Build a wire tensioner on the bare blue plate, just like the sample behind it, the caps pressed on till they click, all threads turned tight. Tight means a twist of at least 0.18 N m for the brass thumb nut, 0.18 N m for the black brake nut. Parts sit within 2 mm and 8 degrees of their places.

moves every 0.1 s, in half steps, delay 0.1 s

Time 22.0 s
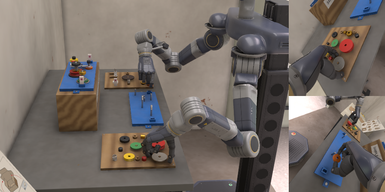C523 R509657641500600500513500401016t518526606i518567607m506545562r490543556l478542551e544651713 L514668510500600500586500448063t515492624i524414625m506414625r490460566l479461559e589663521

R508518459
R506526479
R505518493
R503506500
Lm500501501
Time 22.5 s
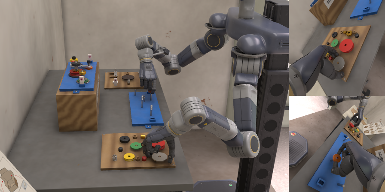C523 R511662633500600500516500401016t518526606i518567607m506545562r490543556l478542551e542653708 L514668510500600500586500448063t515492624i524414625m507414625r490460566l479461559e589663521

hold
hold
R500504500
R500508500500500497500
R501512502 Lm499500500
R501518502500500500500
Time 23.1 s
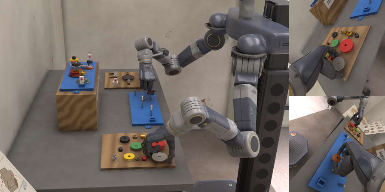C523 R511663633501600500516500401016t518526606i518567607m506545562r490543556l478542551e542653708 L514668510500600500586500448063t515492624i524414625m506415626r490460566l479461559e589663521

R503534500e517514504
R504546502
R503536503
R503520500
Lm500499500
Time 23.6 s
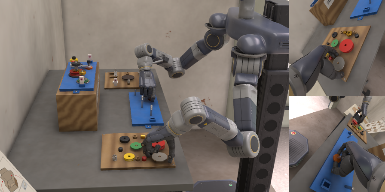C523 R511672633501600500516500401015t517526606i518568607m506545562r490543556l478542551e547658709 L514668510500600500586500448063t515492624i524414625m506415626r490460566l479461559e589663521

hold
R501500502
hold
Rt499502499i500496499 Lt500496500i500504500m500504500
R501498502t500501500i500499500 Lt500495500i500505500m500505500
Rt500499500i500501500 Li500505500
Rt500497500i500502500 Lt500496500i500505500m500505500
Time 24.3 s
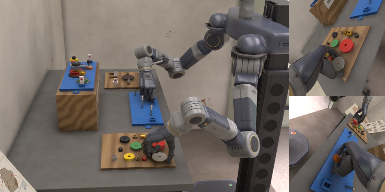C523 R511673633501600500516500401016t517526606i517568607m506545562r490543556l478542551e547658709 L514668510500600500586500448057t515489624i524418625m506417625r490460566l479461559e589663521

R503496500t500496501i500503500 Lt500496500i500505500m500505500
R503486500t500496500i500504500 Lt500496500i500505500m500505500
R501472504t499496500i499504500m500499505r500498503l500498504 Lt500501500i499500500m500505500
R491456518i499503500m500499506r500499503l500499503 Li500499500m500505500
R483446533500502500500m500500506r500498506l501498506 Lt500498500i500502500m500501500
